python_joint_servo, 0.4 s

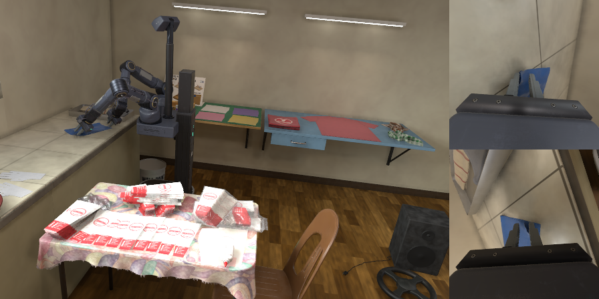R joints -48 74 17 93 -77 75 50, 379 118 31, 56 -38 -74, -69 28 -67, 20. L joints 73 48 51 116 -132 17 -34, 494 361 32, 66 -12 -74, 69 -28 67, 20. Torso joints 517. Base. Camera -667 2417 823, 7 -93 -36, -99 -11 8
right.servo_j([-0.842, 1.300, 0.303, 1.615, -1.350, 1.306, 0.877])
right.gripper.move(0.020)
left.servo_j([1.279, 0.836, 0.883, 2.026, -2.307, 0.292, -0.599])
left.gripper.move(0.020)
torso.move(0.517)
base.move(0.000, 0.000, 0.000)

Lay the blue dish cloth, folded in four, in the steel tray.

right.servo_j([-0.870, 1.284, 0.322, 1.630, -1.322, 1.328, 0.891])
left.servo_j([1.336, 0.783, 0.897, 2.064, -2.303, 0.252, -0.600])
